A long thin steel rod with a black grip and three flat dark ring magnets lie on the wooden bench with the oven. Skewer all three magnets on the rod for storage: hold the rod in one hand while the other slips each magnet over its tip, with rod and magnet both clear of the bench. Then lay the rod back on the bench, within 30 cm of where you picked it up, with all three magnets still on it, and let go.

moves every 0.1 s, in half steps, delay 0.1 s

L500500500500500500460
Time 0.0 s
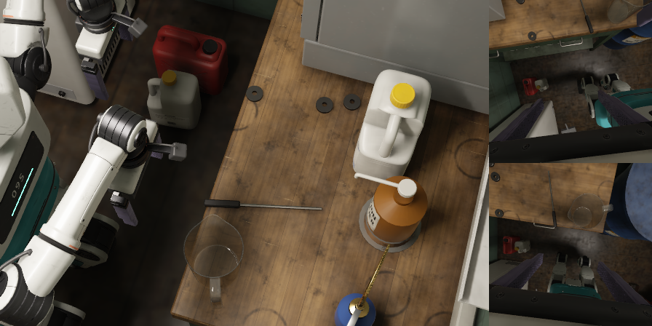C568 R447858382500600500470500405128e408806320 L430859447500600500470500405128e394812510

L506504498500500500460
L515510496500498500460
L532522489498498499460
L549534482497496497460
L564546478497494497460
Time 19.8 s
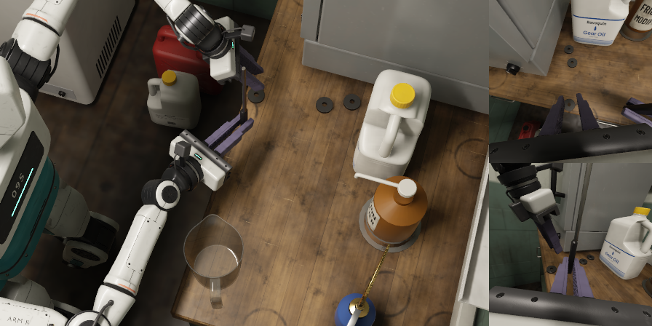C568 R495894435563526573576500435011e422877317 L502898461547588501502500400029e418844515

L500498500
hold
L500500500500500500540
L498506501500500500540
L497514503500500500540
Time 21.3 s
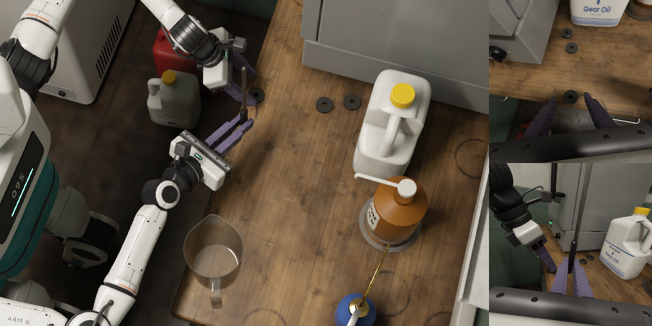C568 R496894435563526573576500435011e422877317 L498917464547588499498500400064e413853518

hold
hold
L504504501
L506510500
L511518501
L515524502
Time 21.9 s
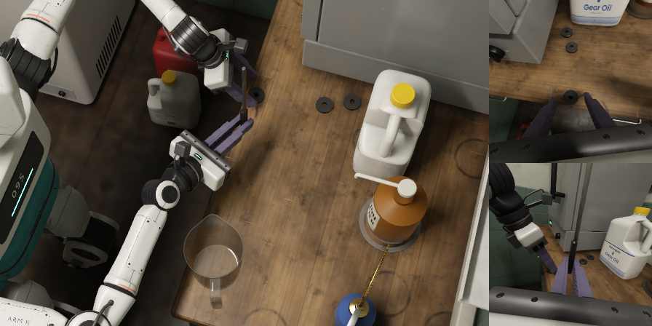C568 R496894435563526573576500434011e422877317 L499918464547588499498500400064e414853518

L515524502
L513522501
L508516500
L504508501
L502502499
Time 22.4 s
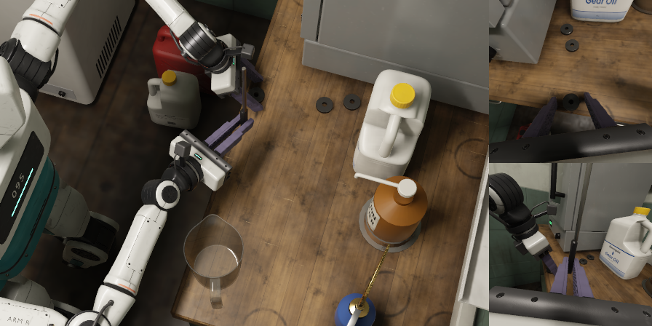C568 R495894435563526573576500435011e421877317 L502924464547588499498500400064e417849516

L502500499
hold
L500500500500500500460
L500500500500500500460
L500500500500500500460
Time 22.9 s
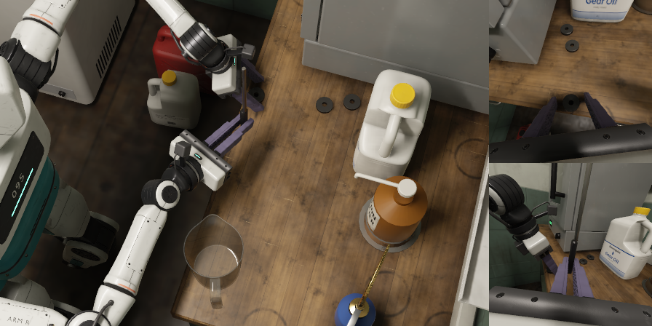C568 R495894435563526573576500435011e422877317 L502924464547588499498500400064e418849516

L500500500500500500460
L500500500500500500460
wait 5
L502492499
L503482497500502500500
L505460495500506500500
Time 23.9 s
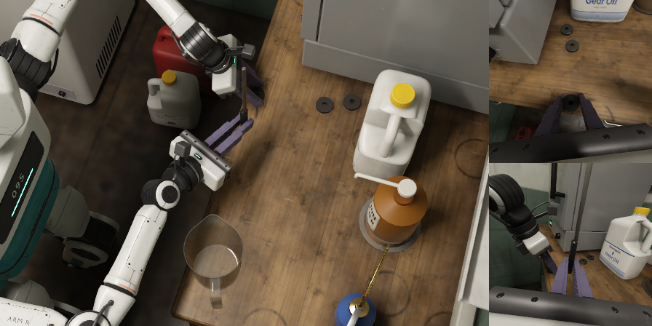C568 R496894435563526573576500435011e422877317 L503924464547588499498500400039e418849516

L504440491500508500500
L503420487500508500500
L500406484501510502500
L497396480501510502500e505482496
L496392478500510500500e507474494
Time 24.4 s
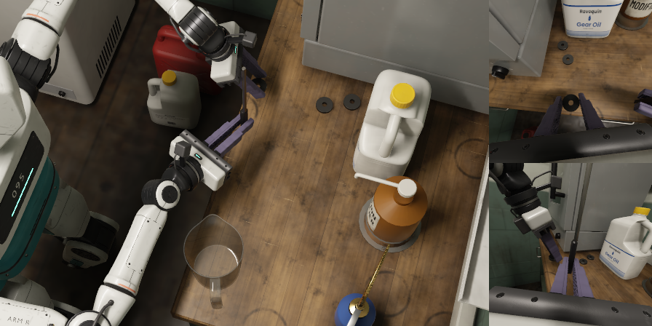C568 R496894435563526573576500435011e422877317 L503906461547588496491500400039e417846516

L495394481500510500500
L497392480500510500500
L496392478500510500500
L496392478500510500500
L494392479500510500500
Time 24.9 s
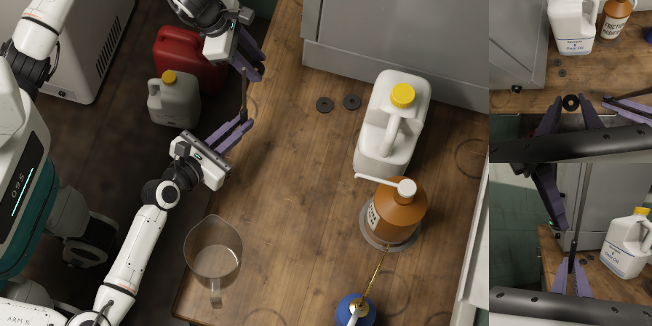C568 R496894435563526573576500435011e421877317 L502876456546588491481500402039e419836513

L495392481500510500500e509448474
L497392480500510500500e511450472
L496394478500510500500
L495396474499510498500
L494400471499510498500
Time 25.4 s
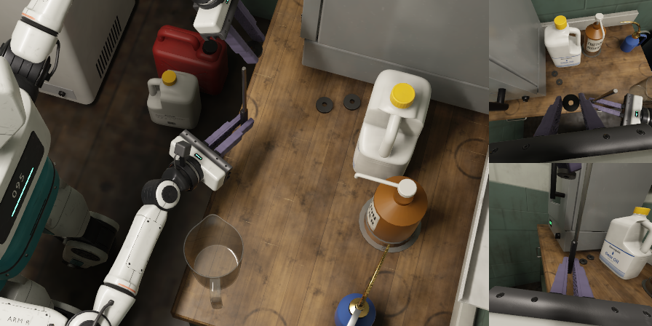C568 R496894435563526573576500434011e421877317 L500847450544589487472500404039e421820505

L491416461500510500500
L490434449500510500500
L489460445502508499500
L491478446499506498500
L492492458499506498500
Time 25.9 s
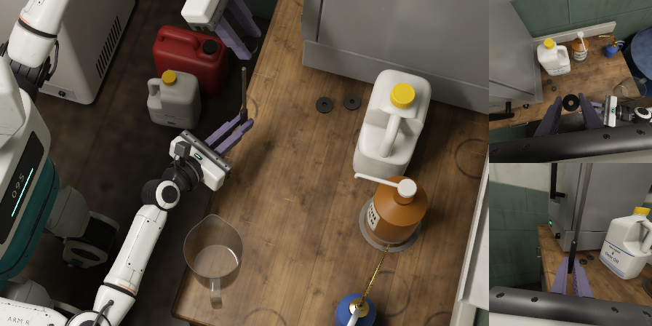C568 R495894435563526573576500434011e421877317 L497826438543589483463500407039e422807494

L495498474
L497500488
L499500496
hold
hold
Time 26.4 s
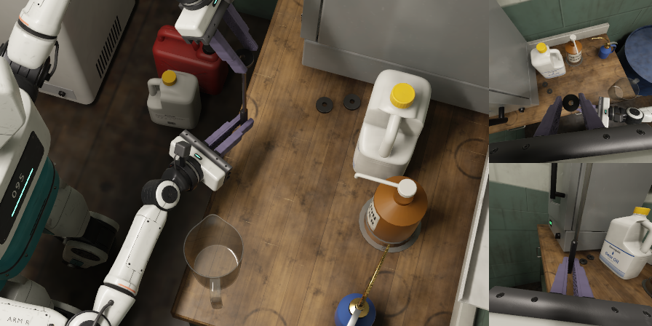C568 R495894435563526573576500435011e421877317 L496825432543588482461500408039e422804492

L500502500
L500508500
L502510499
L502510499
L499510498
L499510498e505510505
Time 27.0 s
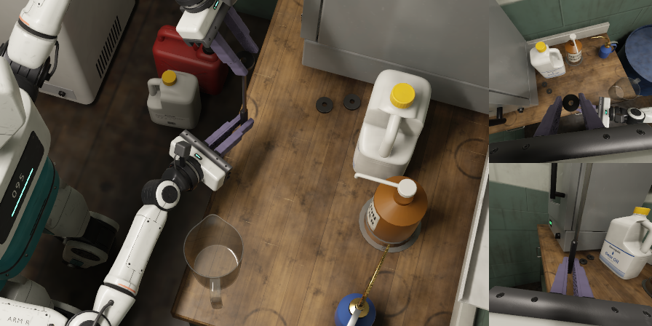C568 R496894435563526573576500435011e422877317 L496828432543588482461500408039e423805492

L500510500
L502510499
L499510498
L499510498
L500510500
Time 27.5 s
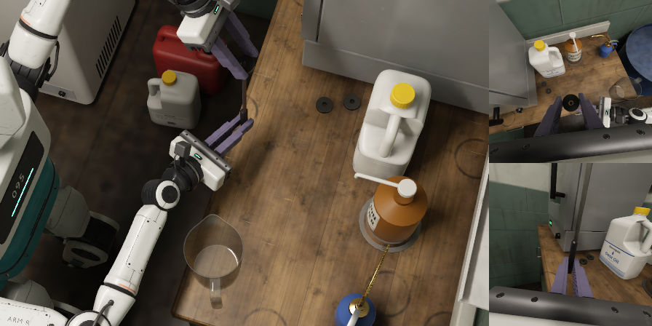C568 R495894435563526573576500435011e422877317 L496830431543588482461500408039e423807494

L500510500
L500510500
L500510500
L500510500
L500510500
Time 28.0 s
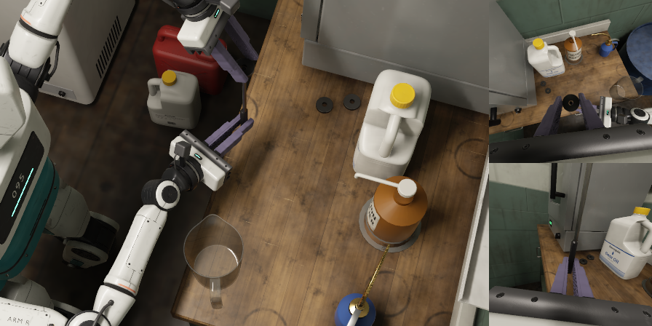C568 R496894435563526573576500435011e422877317 L496833431543588482461500408039e423808495

L500512500
L498512501
L499508502
hold
hold
